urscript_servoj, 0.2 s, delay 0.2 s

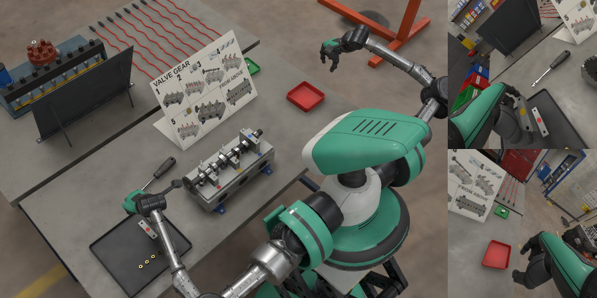R joints 124 87 -90 114 -102 86 -140, 472 -400 252, -1 0 -100, 97 -26 -1, 22, tips 15 21 124, 16 72 125, 6 44 74, -10 40 66, -21 39 60. L joints 128 98 -110 114 78 -65 21, 468 442 134, -1 -1 -100, -100 -5 1, 54, tips 14 0 124, 15 -94 126, 6 -46 62, -11 -43 56, -22 -42 51. Torso joints 226. Base. Camera -257 697 1404, 47 -38 -80, -65 -76 -2
servoj([2.1717, 1.5133, -1.5708, 1.9860, -1.7860, 1.4934, -2.4388]) # right
rq_move(196) # right
set_thumb([0.015, 0.021, 0.124]) # right
set_index([0.016, 0.072, 0.125]) # right
set_middle([0.006, 0.044, 0.074]) # right
set_ring([-0.010, 0.040, 0.066]) # right
set_little([-0.021, 0.039, 0.060]) # right
servoj([2.2255, 1.7132, -1.9272, 1.9835, 1.3536, -1.1301, 0.3681]) # left
rq_move(110) # left
set_thumb([0.014, 0.000, 0.124]) # left
set_index([0.015, -0.094, 0.126]) # left
set_middle([0.006, -0.046, 0.062]) # left
set_ring([-0.011, -0.043, 0.056]) # left
set_little([-0.022, -0.042, 0.051]) # left
set_torso([0.226])
set_base([0.000, 0.000, 0.0000])

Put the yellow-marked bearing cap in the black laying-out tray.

set_index([0.016, 0.073, 0.125]) # right
servoj([2.1334, 1.7436, -2.0319, 1.8750, 1.3412, -0.9179, 0.2562]) # left
rq_move(150) # left
set_thumb([0.016, -0.015, 0.125]) # left
set_index([0.016, -0.079, 0.127]) # left
set_ring([-0.010, -0.043, 0.056]) # left
set_little([-0.021, -0.041, 0.051]) # left
set_base([0.000, 0.000, 0.0001])
